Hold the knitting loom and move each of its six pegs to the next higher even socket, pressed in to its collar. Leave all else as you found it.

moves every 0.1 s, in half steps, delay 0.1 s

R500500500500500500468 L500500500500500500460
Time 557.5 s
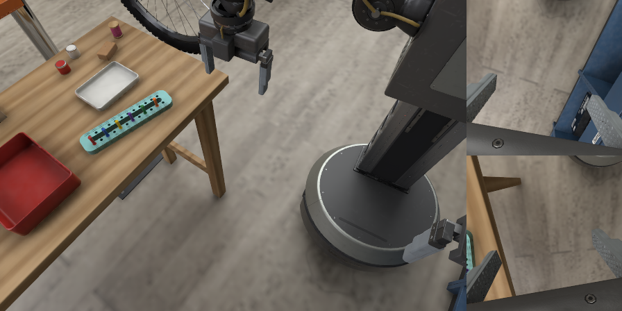C560 R497609355500600500587500450110e509522416 L565598261500600500587500450110e631518289

R494502500500490500500 L504504506506492496460
R486504503500474500500 L509510514516482491460
R476506505500462500500 L511520523523474487500
R466508506500458500500 L512526529525472485460
R462510506500458500500 L510528534525470485460
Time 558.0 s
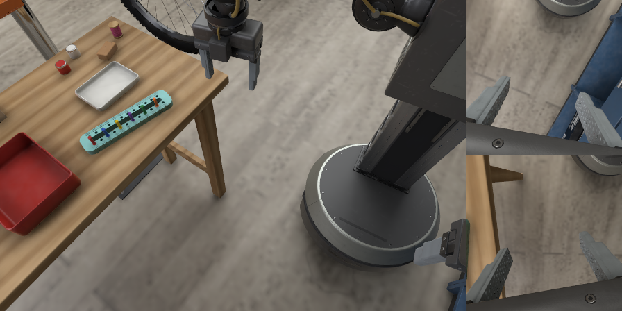C560 R494610356500600500594500467078e508522416 L566601264505599511592499462073e630520286

R460510508500458500500 L510528536525470485472
R460510508500458502500 L506526538527470487500
R460510508500458502500 L504526538527470487500
R460510508500458502500 L502526536525472485500
R460512508500458500500 L498526536525472485500
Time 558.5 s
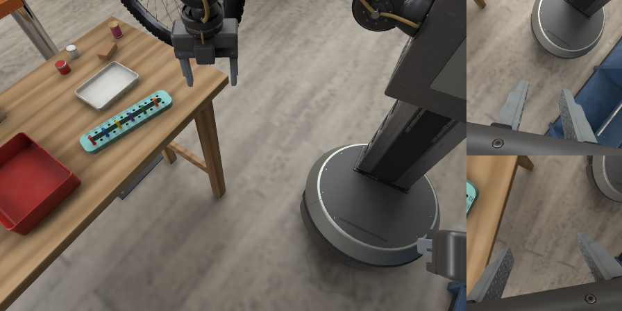C560 R484612357500600500600500503078e505525415 L568607273511593535599493486038e629528275

R462512508500458500500 L494524538525472485500
R462512506500458500500 L492522538525470487500
R462510506500458502500 L492522536525470487500
R462510506500458502500 L490522537525470487500
R460512508500458502500 L488520537527470485500
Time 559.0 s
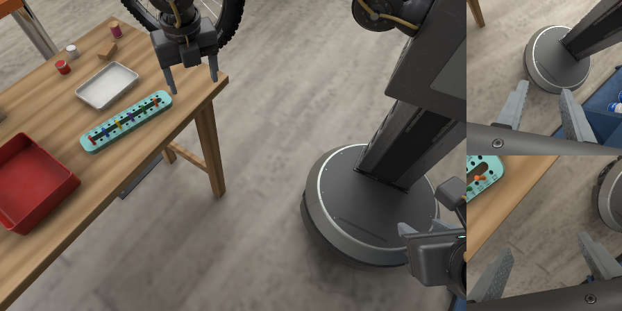C560 R474615359500600500592500538078e503526413 L566614282510582557598482508038e628540265

R460514508500458500500 L484520537527470485500
R460514508500458500500 L482520537525472487500
R462512506500458500500 L482518537525472487500
R462512508500458502500 L482516535525470487500
R462512508500458502500 L480516533527470485500
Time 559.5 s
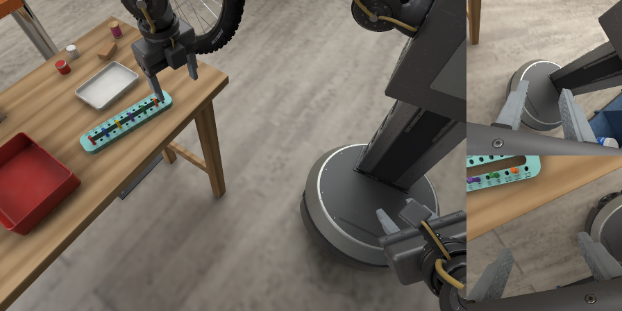C560 R465618361501600500575500566078e501528410 L562618290504568574592468524038e629556254

R462514508500458502500 L478516533525470487500
R462514508500458500500 L476516533525470487500
R462514506500458500500 L476516531525470487500
R462514506500458502500 L476516531527472485500
R462514506500458502500 L474514531527470487500
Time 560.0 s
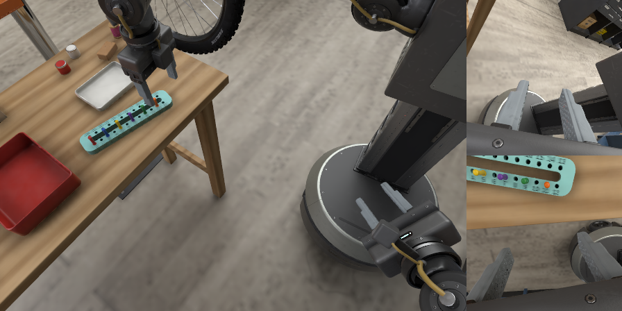C560 R455622362501600500543500590078e498529405 L555623300489548587577449538038e632576245

R462516508500458502500 L472514532525470487500
R462516508500458500500 L472514532525470487500
R464516508500458500500 L471514530525470485500e516596501
R464518508500458500500 L471514528525470485500e514600507
R464520506500458500500 L469512526525470487500e515594511
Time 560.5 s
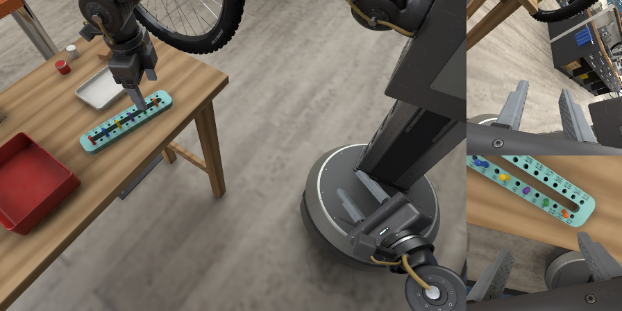C560 R446626364500600500512500599078e496531399 L549626306473532591561433542038e635599243

R464520506500458500500 L469512528525470487500e515584513
R464520508500458502500 L469512528527470487500
R466522508498458502500 L469512526527470487500
R466524508498458502500 L467514526525470487500
R468524508500458500500 L467512526525472487500
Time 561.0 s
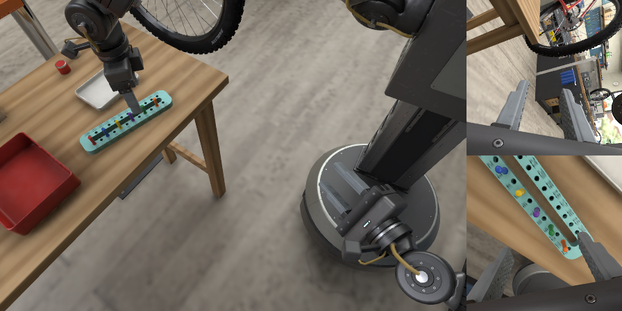C560 R436632366500600500472500596078e492535393 L540629313451516586539416537038e639620247

R470526506500458500500 L467514526525470485500
R474524503500458500500 L467514524525470485500
R480522503500458500500 L469512522525470487500
R488514503500468502500 L477510515519478489500
R496506502500484502500 L488504509510488495500
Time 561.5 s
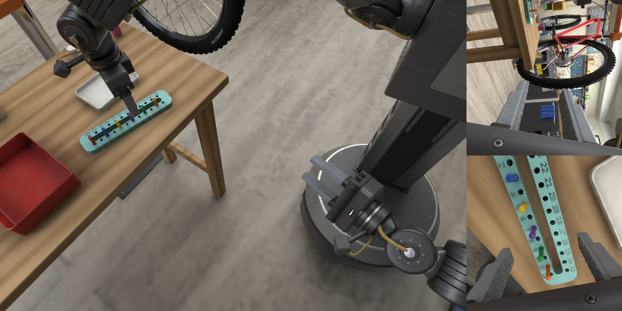C560 R430638367501600500439500580078e489540388 L532633319433505574520405525038e641637256

hold
hold
L502500500500500500500
R500506500 L498502502502498498500
R500528498 L486506509512488493500
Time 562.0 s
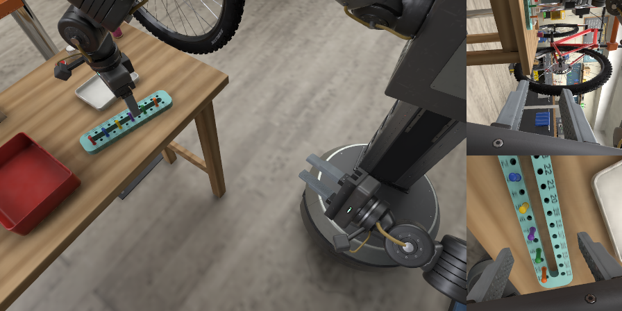C560 R430638367500600500436500577078e489540388 L531633320430504572518405524038e641641258

R502550498 L475510517519478489500
R502560500 L467514522525472487500
R500554500 L467514520525470485500
R502540500 L473510515525470485500
R502522498 L480508509523472487500
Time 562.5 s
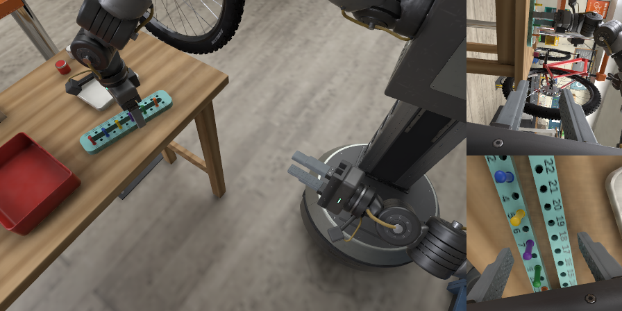C560 R430650367500600500437500577078e486546387 L525636324418501557505401509038e640650267

R502508498 L490504505516482491500
R500502500 L496502502
hold
R500500500500500500467
hold
hold
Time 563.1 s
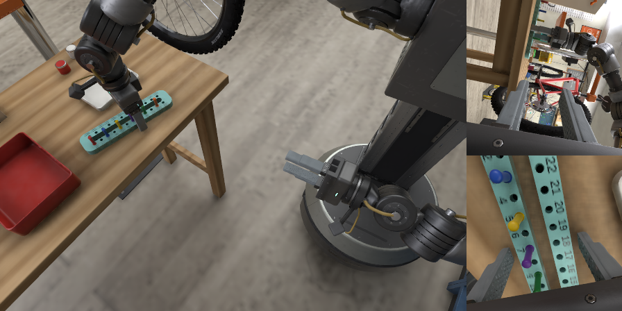C560 R430652366500600500437500577078e485548387 L522637325412500548500400500038e641656274

hold
hold
hold
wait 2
R500490500
R502478500
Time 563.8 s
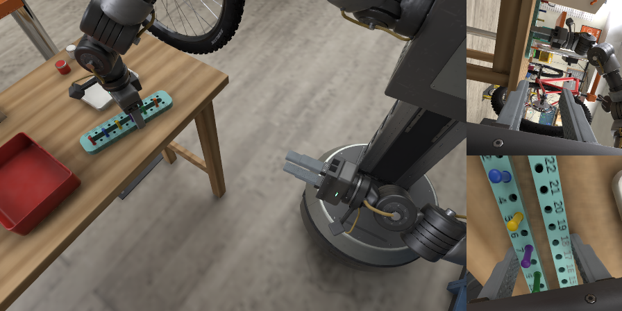C560 R430652366500600500437500577059e485548387 L522637325412500548500400500038e641656274

R506460498
R512448497500504500500
R522444495500516500500
R530448492500532500500
R537458488500540500500
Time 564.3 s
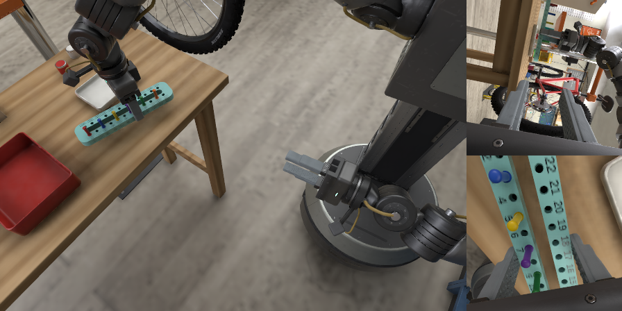C560 R433641366500600500442500582059e488542389 L522637325412500548500400500038e641656274

R545466486500542498500
R551474485500542498500
R553480483500542500500
R555486483500542500500
R555490483500542500500
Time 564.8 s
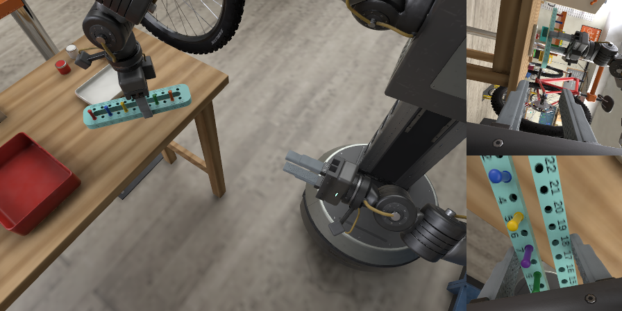C560 R444634362499600500475500597059e493535395 L522637325412500548500400500038e641656274

R557494483500542498500
R555496483500542498500
R555498483500542500500
R557498483500542500500e509492516
R557500485500542500500e509494514
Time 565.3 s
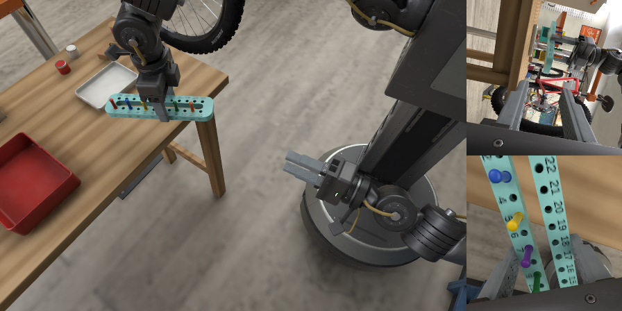C560 R458633358499600500512500599059e495532401 L522637325412500548500400500038e641656274

R557500483500542500500e507496512
R557504483500544498500e503500510
R557504483498544498500e502498508
R557504483498542500500e502498504
R557504483500542500500
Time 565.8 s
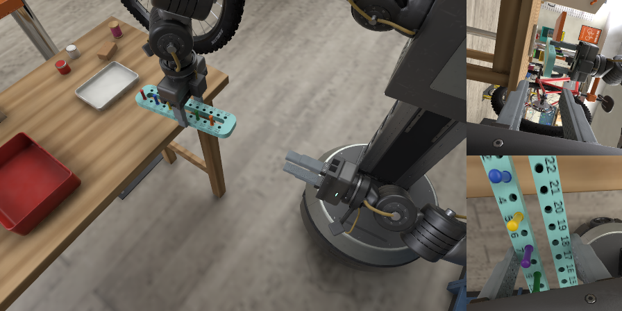C560 R472634355500600499547501588059e496531404 L522637325412500548500400500038e641656274

R555504483500542500500
R555504483500542498500
R555504483500542500500
R557506483500542500500
R557506483500542500500
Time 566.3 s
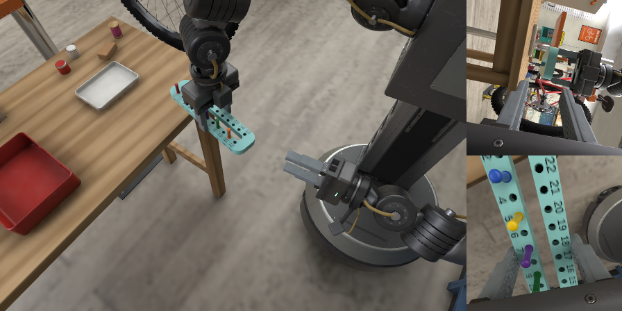C560 R485635351499600500573501568059e497531402 L522637325412500548500400500038e641656274

R557506483500544498500
R555506483500542498500
R555506483500542498500
R545504488500542500500
R534504490498540500500
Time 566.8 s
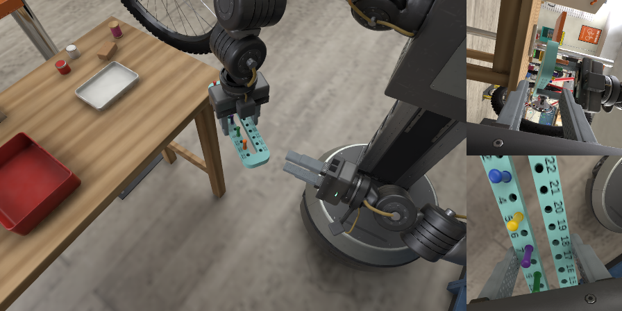C560 R500637347499600500594500534059e497529396 L522637325412500548500400500038e641656274

R518500495498526500500
R508500498
hold
hold
hold
L477500513
